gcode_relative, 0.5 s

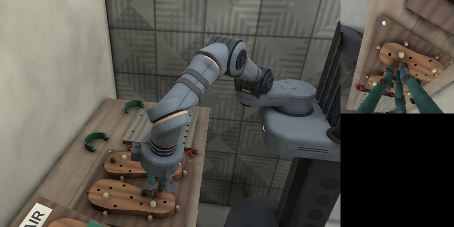R 481 395 52, 18 -21 -96, 36 92 -13, 19. Camera 340 926 648, 15 -83 -54, -98 -17 0

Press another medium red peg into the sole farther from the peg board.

G91 G1 X-0.1 Y-0.1 Z-12.1 A0.0 B0.0 C0.0 S11.1
